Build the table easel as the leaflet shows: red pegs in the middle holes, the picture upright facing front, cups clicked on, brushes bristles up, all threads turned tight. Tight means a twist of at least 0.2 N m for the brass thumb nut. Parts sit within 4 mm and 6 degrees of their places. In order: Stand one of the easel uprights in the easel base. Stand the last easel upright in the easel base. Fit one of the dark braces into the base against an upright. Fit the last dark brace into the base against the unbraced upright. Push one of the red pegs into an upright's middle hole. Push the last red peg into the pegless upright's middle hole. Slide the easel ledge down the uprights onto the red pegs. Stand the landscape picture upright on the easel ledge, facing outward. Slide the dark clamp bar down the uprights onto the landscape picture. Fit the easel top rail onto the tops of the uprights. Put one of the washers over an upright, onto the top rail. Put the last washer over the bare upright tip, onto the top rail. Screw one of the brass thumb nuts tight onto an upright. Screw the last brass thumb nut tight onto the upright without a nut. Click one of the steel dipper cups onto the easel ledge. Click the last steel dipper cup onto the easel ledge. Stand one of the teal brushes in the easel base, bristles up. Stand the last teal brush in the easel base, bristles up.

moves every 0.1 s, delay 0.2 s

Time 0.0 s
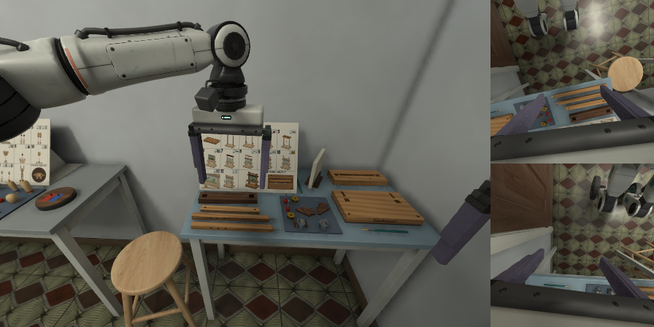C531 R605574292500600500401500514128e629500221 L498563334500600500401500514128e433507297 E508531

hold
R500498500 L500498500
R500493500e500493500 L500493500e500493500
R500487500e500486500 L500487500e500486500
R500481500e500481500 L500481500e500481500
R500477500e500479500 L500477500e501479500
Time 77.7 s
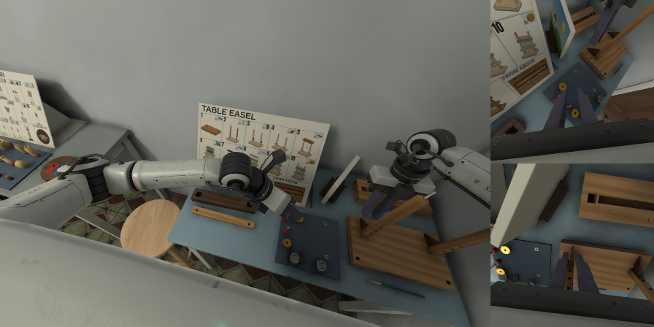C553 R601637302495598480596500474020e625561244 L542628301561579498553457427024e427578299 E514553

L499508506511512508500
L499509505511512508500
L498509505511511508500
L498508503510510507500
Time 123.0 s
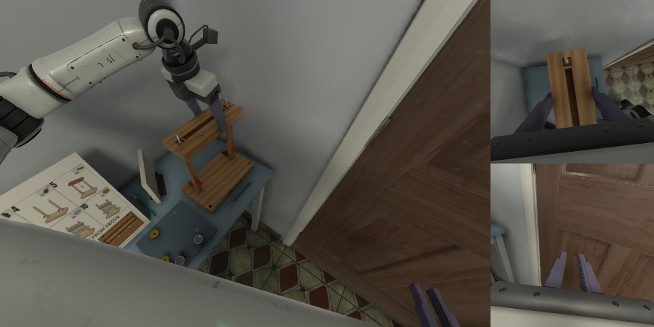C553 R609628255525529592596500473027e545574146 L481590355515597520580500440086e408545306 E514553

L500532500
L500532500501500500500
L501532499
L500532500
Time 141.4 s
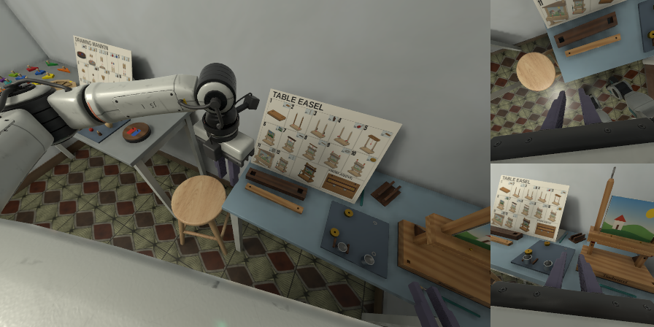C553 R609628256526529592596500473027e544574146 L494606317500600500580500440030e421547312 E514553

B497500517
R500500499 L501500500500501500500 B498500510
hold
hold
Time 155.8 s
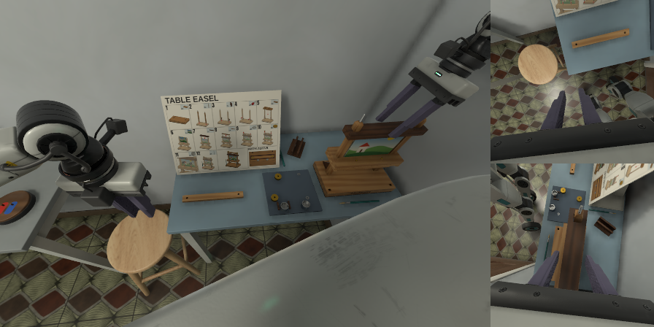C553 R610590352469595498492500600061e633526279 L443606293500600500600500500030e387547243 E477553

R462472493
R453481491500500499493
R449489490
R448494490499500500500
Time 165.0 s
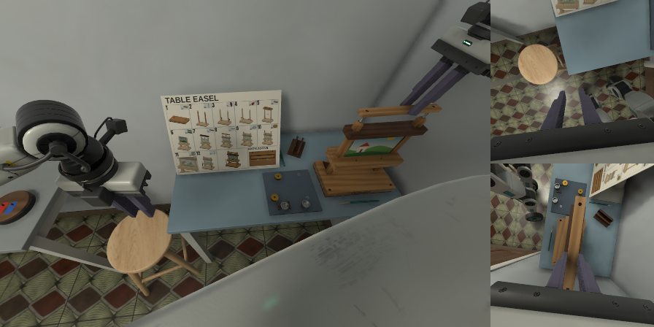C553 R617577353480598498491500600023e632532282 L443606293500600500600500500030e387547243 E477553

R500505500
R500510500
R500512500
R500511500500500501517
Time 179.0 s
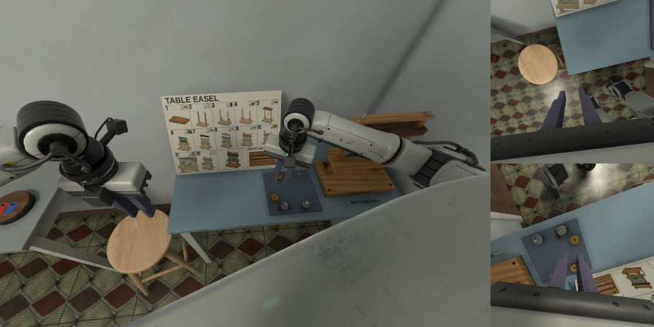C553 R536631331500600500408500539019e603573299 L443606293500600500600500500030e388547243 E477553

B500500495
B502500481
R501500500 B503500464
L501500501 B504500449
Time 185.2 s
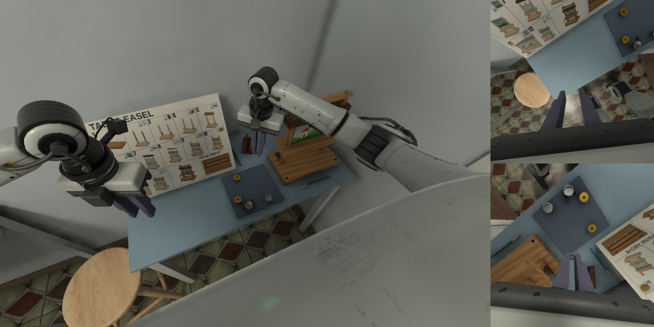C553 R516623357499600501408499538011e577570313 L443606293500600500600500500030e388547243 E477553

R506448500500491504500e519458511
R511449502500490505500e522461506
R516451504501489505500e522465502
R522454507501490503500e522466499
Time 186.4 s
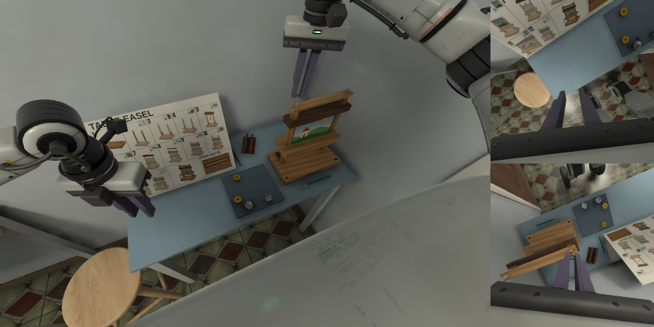C553 R543573366499600500401499513011e597529317 L443606293500600500600500500030e388547243 E477553

hold
R500500500
hold
R500501498
R499505495499500500500
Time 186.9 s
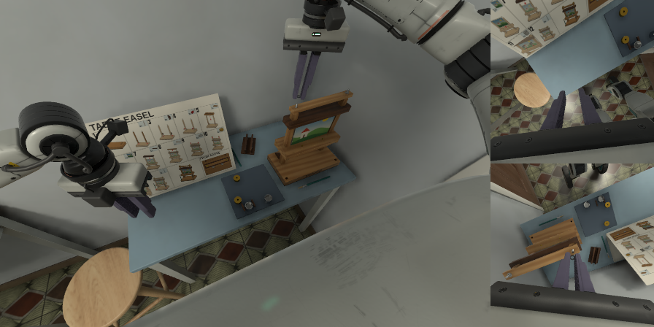C553 R544574366500600501401500513011e597529317 L443607293500600500600500500030e388547243 E477553

R499507495
R499507497
R500506499
R500505500
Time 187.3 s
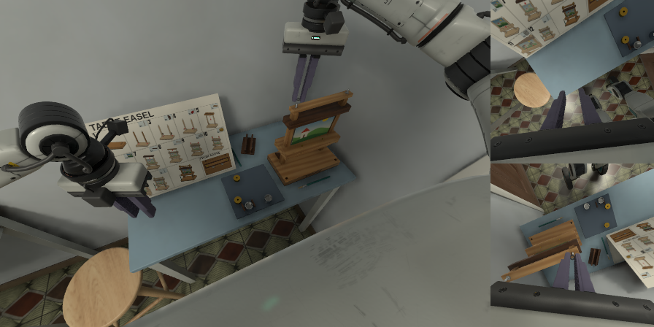C553 R544576364500600500401500513011e597530317 L443607293500600500600500500030e388547243 E477553

R500504500
hold
hold
hold
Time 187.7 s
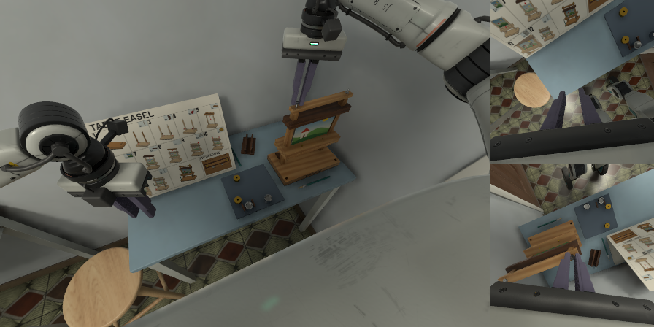C553 R543578364500600500401500513011e598531316 L443607293500600500600500500030e388547243 E477553

R500505500500500501490
R500510500500500500510
R500508500500500500508
hold
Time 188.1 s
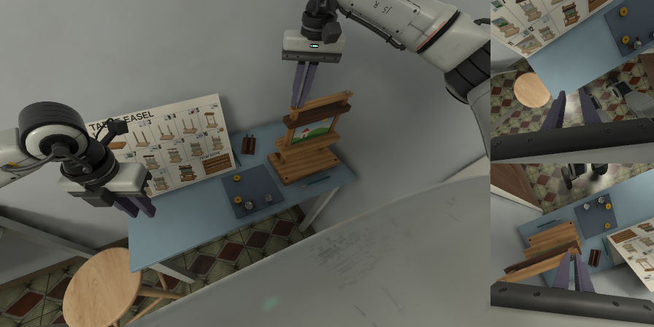C553 R544580364500600500401500513011e598531316 L443607293500600500600500500030e388547243 E477553

hold
hold
hold
hold
hold
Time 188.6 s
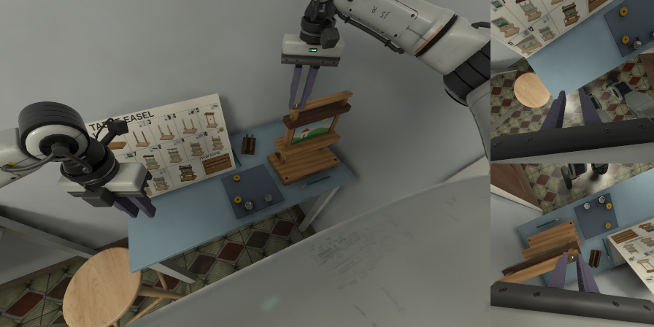C553 R543581364500600500401500513021e598532316 L443607293500600500600500500030e388547243 E477553

hold
hold
R500488500
R499477498500499500503
R496483485500494500500e503487498
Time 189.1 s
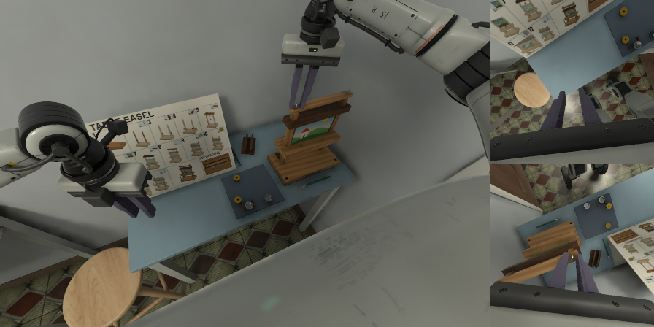C553 R544581364500600500401500513019e598532316 L443607293500600500600500500030e388547243 E477553

R492497471500490500509e511493494
R488513465500490500500e511503494
R484527465500491500505
R480536469499492500500
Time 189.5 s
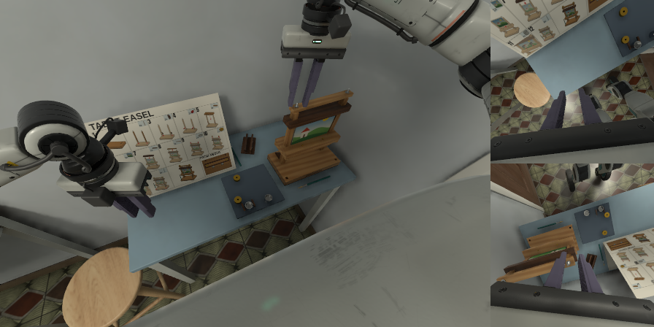C553 R541575357500600500400500505028e600528315 L443606293500600500600500500030e388547243 E477553

R479539474499493500505
R477540479499493500500
R474540484500494501500
R472541490500494501500
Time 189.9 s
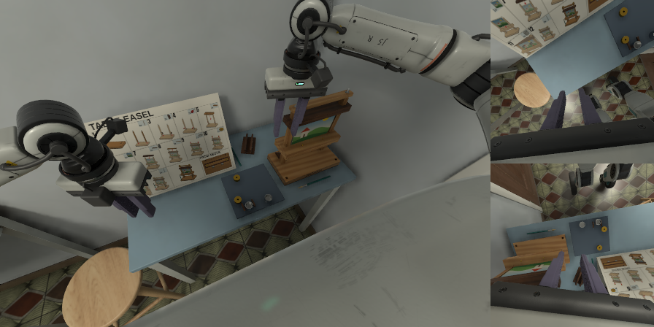C553 R532591342501600500400501491038e601533314 L443606293500600500600500500030e388547243 E477553

R472542494500494500500
R471542499500494500500
R470540503500494501503
R470540506500494501500
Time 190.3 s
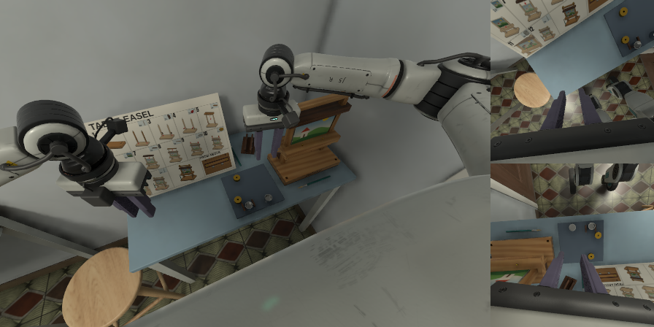C553 R520610338501600500402501482038e593541318 L443606293500600500600500500030e388547243 E477553

R470540509501494501500
R471540513501493500500
R473539515501493500500
R478536513501493501500
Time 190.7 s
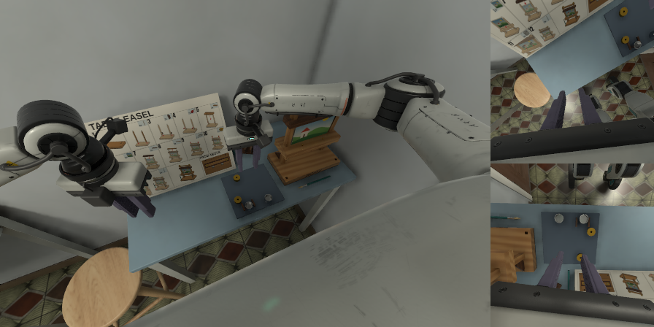C553 R506628341500600499404500472041e579549321 L443606293500600500600500500030e388547243 E477553

R485531510501493501500
R493519506501495501500
hold
R500500501
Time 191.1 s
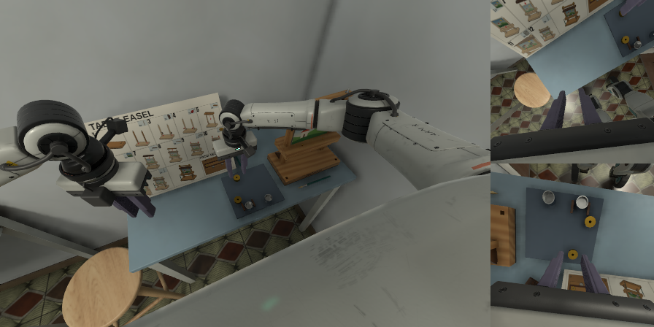C553 R498643346500600500407500462041e566557321 L443606293500600500600500500030e388547243 E477553

hold
hold
R499503500500496500500
R499506500500493500500
R500508500500491500500
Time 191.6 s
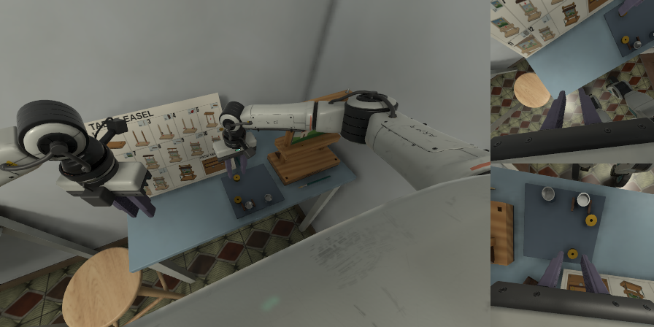C553 R498644347500600500408500461041e566557320 L443606293500600500600500500030e388547243 E477553

R500509500500491500500
R500512500
R500514500
R500510500
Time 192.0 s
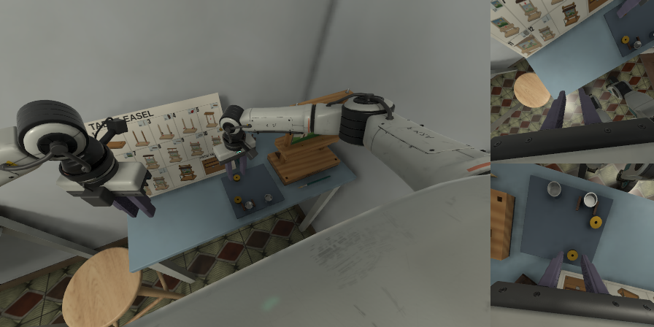C553 R497647347500600500413500450041e565559320 L443606293500600500600500500030e388547243 E477553

R500503500
hold
R500499501500500500460
R500500500
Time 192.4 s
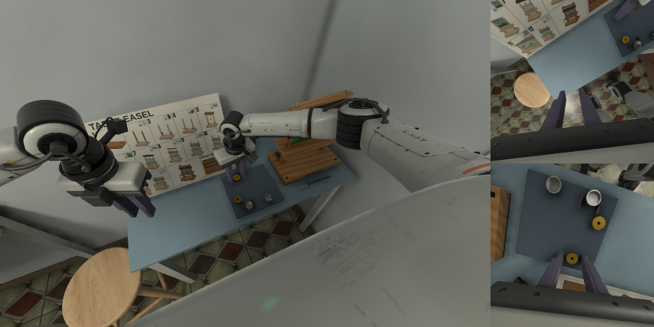C553 R497651347500600500414500450041e564560319 L443606293500600500600500500030e388547243 E477553

R500500500
hold
hold
hold
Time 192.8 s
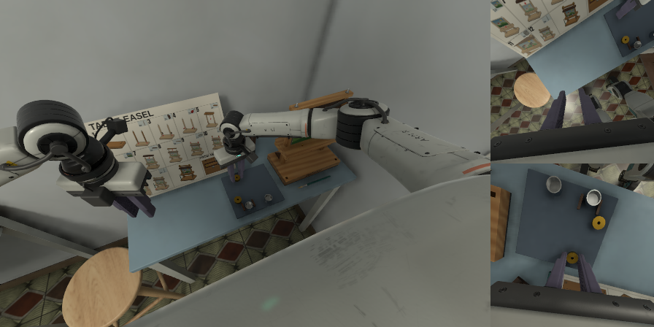C553 R497651347500600500414500449025e564560319 L443606293500600500600500500030e388547243 E477553

R500488500
R501475500
R504463502
R507457503500501500500
R511454505500502500500
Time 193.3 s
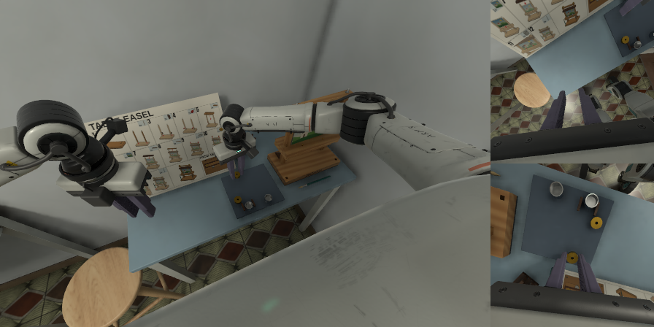C553 R498643347500600500414500449025e565558320 L443606293500600500600500500030e388547243 E477553

R514453506499502499500
R516454508499502499500
R517454508
R519455509500501500500
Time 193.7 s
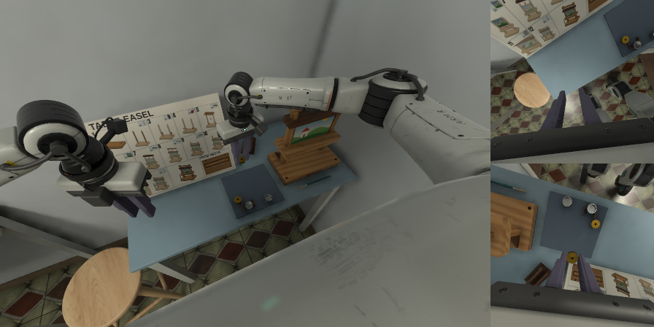C553 R503623349500600501412500452025e572548322 L443606293500600500600500500030e388547243 E477553

R519455510500502500500
R521456510
R522457511499501499500
R523458512499502500500
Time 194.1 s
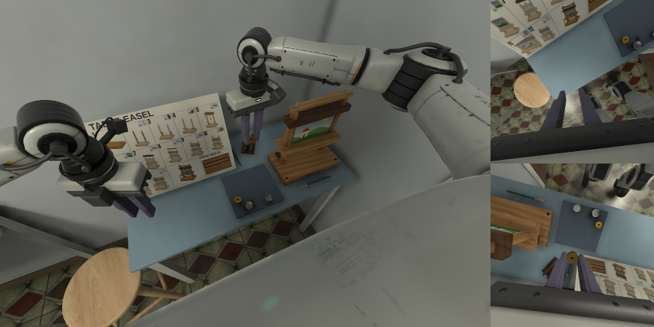C553 R511602353499600501411500454025e580539323 L443606293500600500600500500030e387547243 E477553

R525459512500502500500e513479497 Le500499500
R527460513
R529462514500502499500
R532466516500503499500
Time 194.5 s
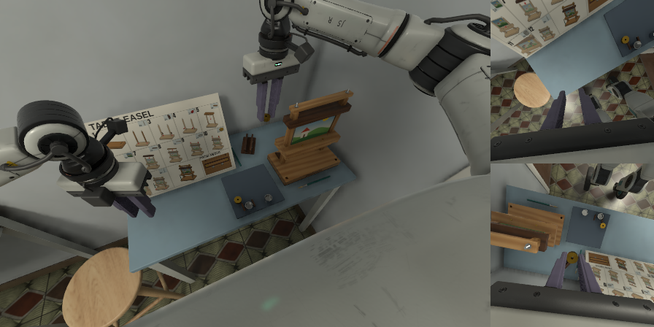C553 R521586358499600500410499456025e586531321 L443606293500600500600500500030e388547243 E477553

R534472517500503499500
R530488515500503500500
R524503512500503500500
R514506508
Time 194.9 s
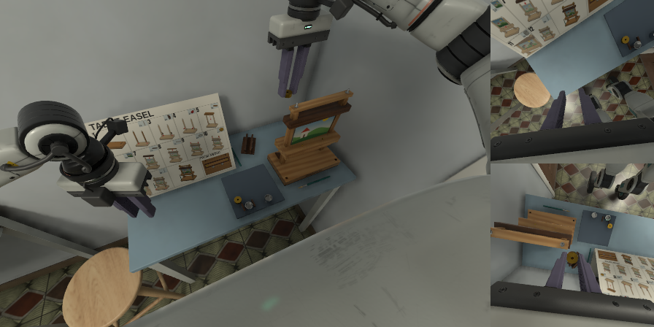C553 R536570366500600500409500459025e591525319 L443606293500600500600500500030e388547243 E477553

hold
hold
hold
hold
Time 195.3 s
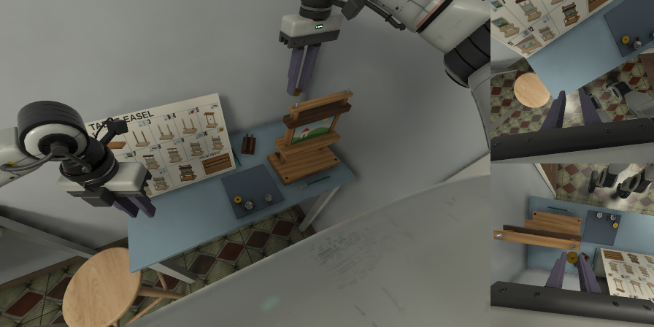C553 R542572368500600500408500461025e594525318 L443606293500600500600500500030e388547243 E477553

hold
R503504491
R507507484500501500500
R506508488
R502507496
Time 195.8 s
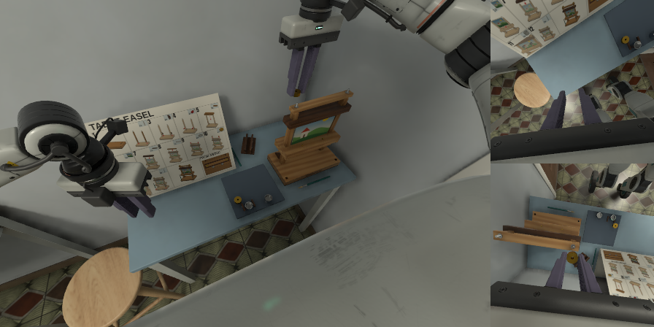C553 R542573367500600500408500461025e595526317 L443607293500600500600500500030e388547243 E477553

R499507500
R499506501
hold
R501505500
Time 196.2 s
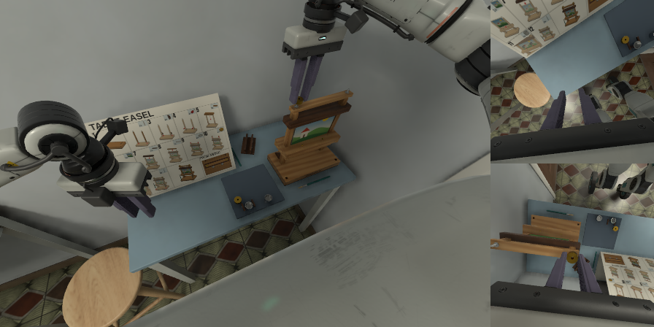C553 R543575364500600500407500462025e599527316 L443606293500600500600500500030e388547243 E477553

hold
hold
R501502500
R501498500
hold
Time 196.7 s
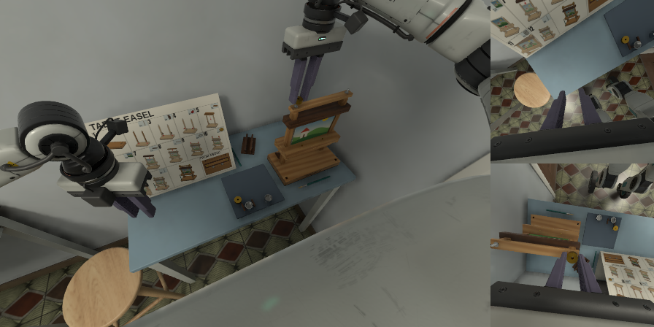C553 R543575364499600501407500462025e599527316 L443607293500600500600500500030e388547243 E477553

R500499499
R500503499
R500506499
R500505500
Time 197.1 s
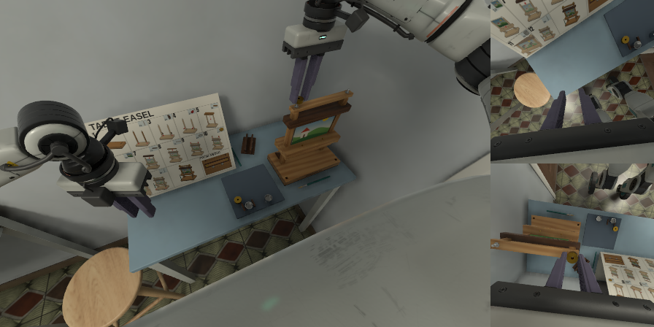C553 R543575363500600500407500462025e599527316 L443606293500600500600500500030e388547243 E477553

R501505500
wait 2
R501502500
R501498500
R500498501
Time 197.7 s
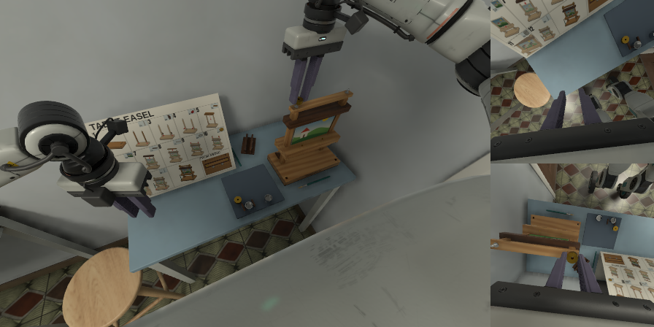C553 R543575364499600501407500462025e599527316 L443607293500600500600500500030e388547243 E477553

R499499502
R499503502
R499506501
R500505500
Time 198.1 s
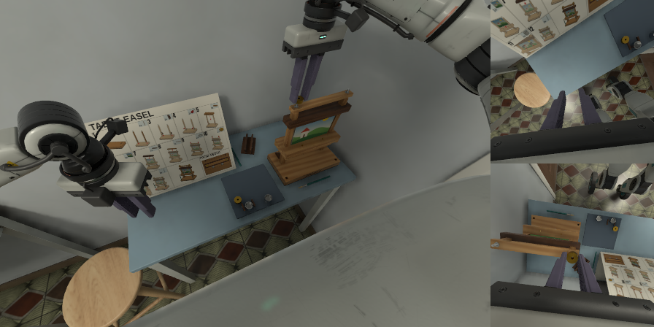C553 R543575364500600500407500462025e598527316 L443606293500600500600500500030e388547243 E477553

hold
hold
hold
R500502500
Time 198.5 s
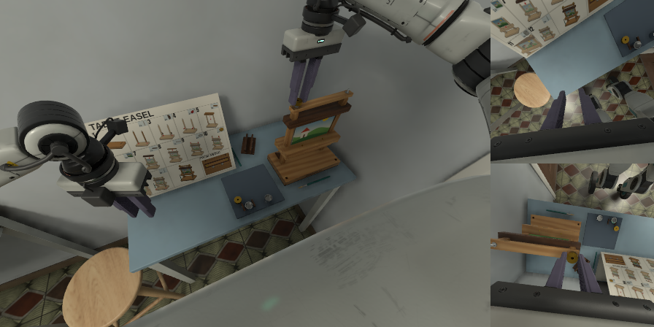C553 R543577364500600500407500462025e598528316 L443606293500600500600500500030e388547243 E477553

R500505500500503500500
R500504500500522500500
R500503500500541500500
R500503501500549500500
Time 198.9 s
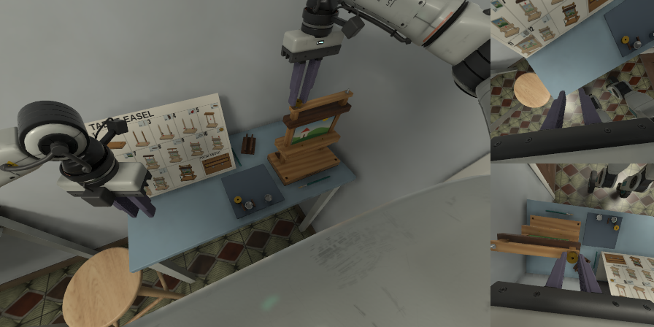C553 R543578364500600500405500468025e599528316 L443606293500600500600500500030e388547243 E477553

R500502500500552500500e500498500
R500502500500552500500
R500502500500552500500
R500502500500552500500
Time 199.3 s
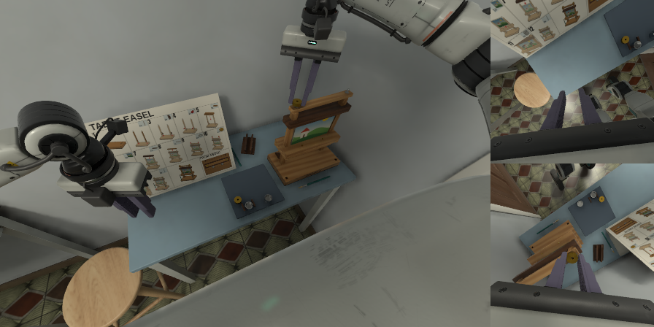C553 R543578364500600500409500541025e598528316 L443606293500600500600500500030e388547243 E477553

R500502500500551500500
R500502500500551500500
R500502500500552501500
R500502500500552501500e502499499
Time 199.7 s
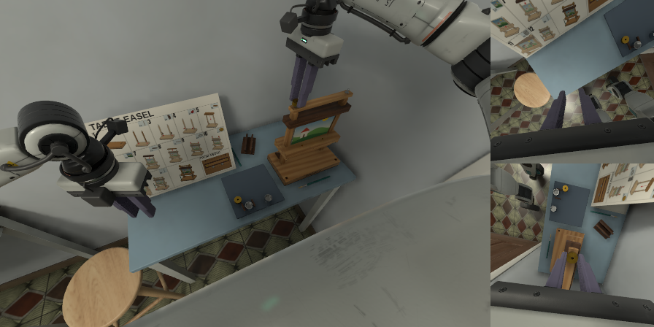C553 R543578364500600500465500594025e598528316 L443606293500600500600500500030e388547243 E477553

R500502500500551500500
R500502500500551500500
R500502501500552500500
R500502501500552500500
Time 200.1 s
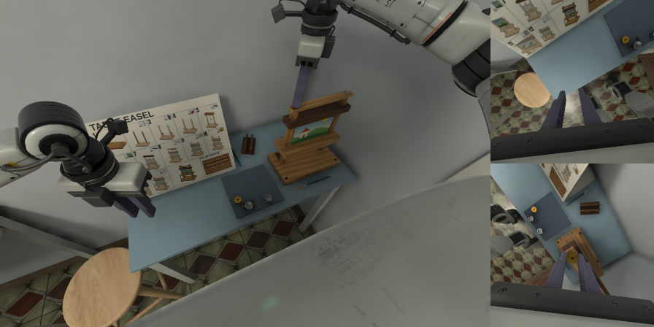C553 R543578364500600500542500591025e598528316 L443607293500600500600500500030e388547243 E477553

R500502500500551500500
R500502500500551500500e503498498
R500502500500552500500
R500502500500552500500
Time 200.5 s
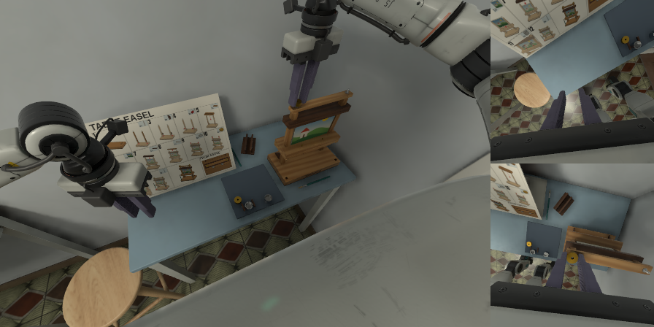C553 R543578364500600500594500535025e598528316 L443607293500600500600500500030e388547243 E477553

R500502500500551500500
R500502500500551500500
R500502501500551500500
R500502501500551500500
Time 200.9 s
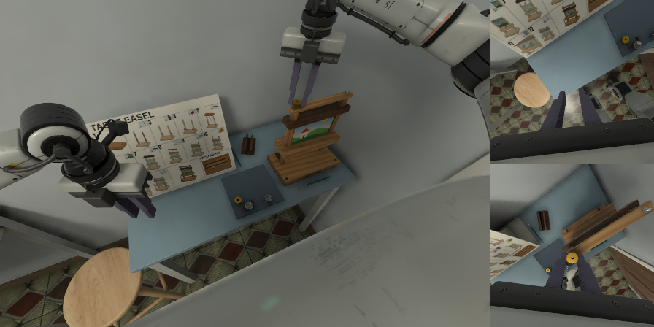C553 R543578364500600500591500458025e598528316 L443607293500600500600500500030e388547243 E477553

R500502500500551500500
R500502500501552500500e500498500
R500502500500552500500
R500502501500551500500
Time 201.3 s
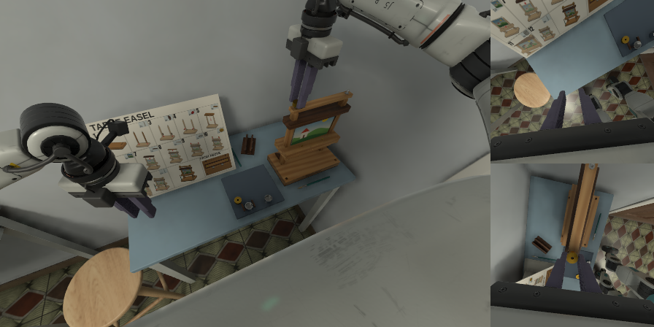C553 R543578364500600500534500406025e598529316 L443607293500600500600500500030e388547243 E477553

R500502501500547500500
R500502500500529500500
R500502500500510500500
hold
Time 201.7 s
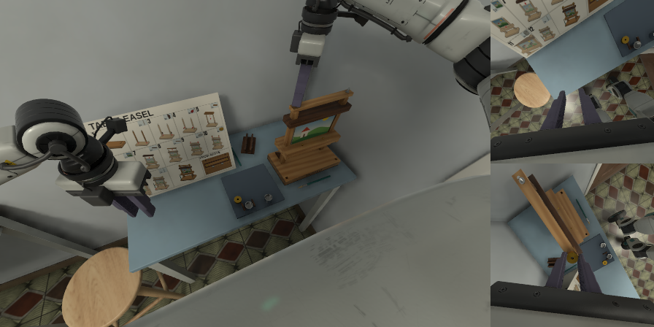C553 R543577364500600500464500407025e598527316 L443606293500600500600500500030e388547243 E477553

hold
R500502500500500500510
R500502500500500500508
hold
hold
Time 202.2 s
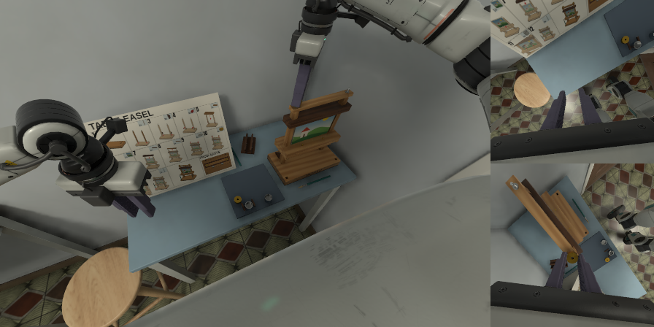C553 R543577364500600500460500408025e598527316 L443606293500600500600500500030e388547243 E477553

hold
R500502500
R500504500500496500500
R501503501500477500500
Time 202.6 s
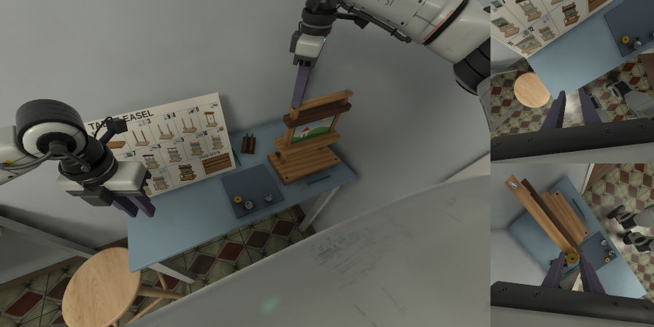C553 R543578364500600500460500408033e598527316 L443606293500600500600500500030e388547243 E477553

R500501501500457500500
R500500500500449500500
R500500499500447500500e500497500
R500500500500446500500
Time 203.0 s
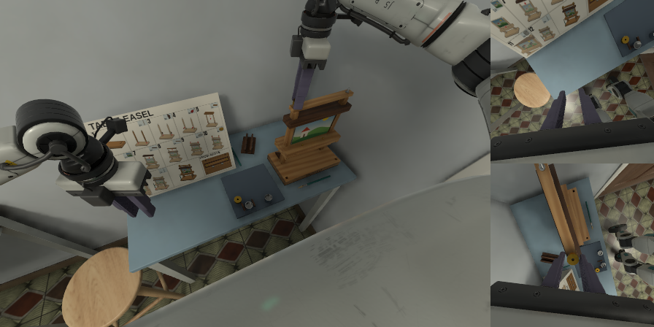C553 R543579364500600500503500400033e598528316 L443606293500600500600500500030e388547243 E477553

R500500500501446500500
R500500500500447500500
R500500500500447500500
R500500500500447500500
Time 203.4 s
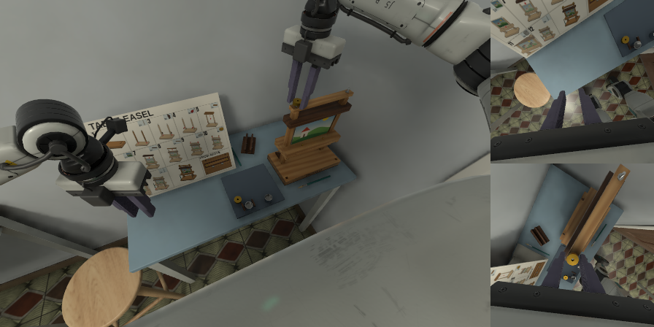C553 R543579364500600500576500435033e599527316 L443606293500600500600500500030e388547243 E477553

R500500500500447500500
R500500500500447500500
R500500500500447500500e500497500
R500500500500447500500
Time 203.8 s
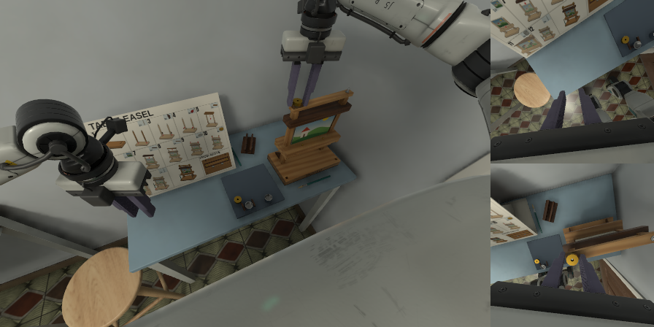C553 R543579364500600500599500511033e599528316 L443606293500600500600500500030e388547243 E477553

R500500500500447500500
R500501500500446500500
R500500500500446500500
R500499500500447500500
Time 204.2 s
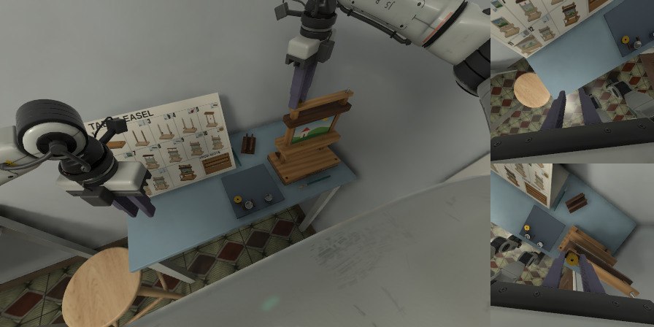C553 R543579364500600500560499580033e599528316 L443606293500600500600500500030e388547243 E477553

R500500500499447500500
R500500500499447500500
R500500500500447500500
R500500500500447500500e500497500
